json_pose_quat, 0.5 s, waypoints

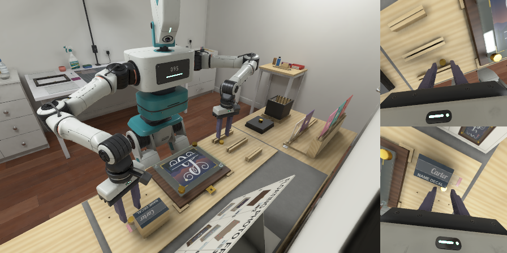R 479 -448 69, 0 0 -100, 24 -97 0, 46. L 396 120 71, 0 0 -100, -28 -96 0, 44. Base. Camera 864 -563 626, -61 58 -53, 68 74 3
{"right": {"position": [0.479, -0.448, 0.069], "rotation": [0.001, -0.992, -0.123, 0.000], "gripper": 0.046}, "left": {"position": [0.396, 0.120, 0.071], "rotation": [0.002, 0.990, -0.139, 0.002], "gripper": 0.044}, "base": [0.000, 0.000, 0.000]}

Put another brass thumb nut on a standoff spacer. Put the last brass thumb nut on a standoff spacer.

{"left": {"position": [0.398, 0.127, 0.070], "rotation": [0.001, 1.000, -0.006, 0.001]}}
